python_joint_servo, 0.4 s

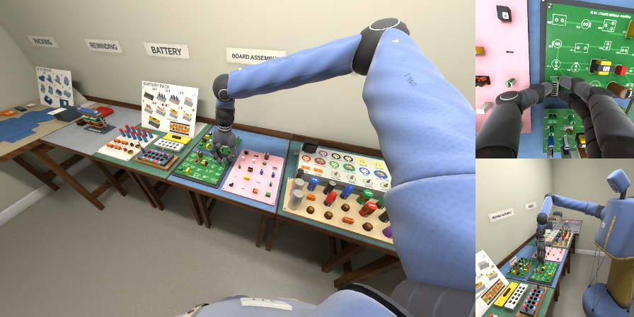R joints 107 24 -112 106 -67 10 109, 732 -15 871, 3 8 -100, 44 89 9, 10, tips 0 -16 176, 15 16 178, -15 16 178. Torso joints 604. Base. Head -7 43. Camera 139 -14 1425, 72 -9 -69, -12 -99 0
arm.servo_j([1.873, 0.416, -1.949, 1.857, -1.167, 0.176, 1.897])
arm.gripper.move(0.010)
arm.move_thumb(0.000, -0.016, 0.176)
arm.move_index(0.015, 0.016, 0.178)
arm.move_middle(-0.015, 0.016, 0.178)
torso.move(0.604)
base.move(0.000, 0.000, 0.000)
head.move(-0.125, 0.750)

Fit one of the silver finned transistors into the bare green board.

arm.gripper.move(0.024)
arm.move_thumb(0.000, -0.024, 0.176)
arm.move_index(0.015, 0.024, 0.178)
arm.move_middle(-0.015, 0.023, 0.178)
head.move(-0.123, 0.750)
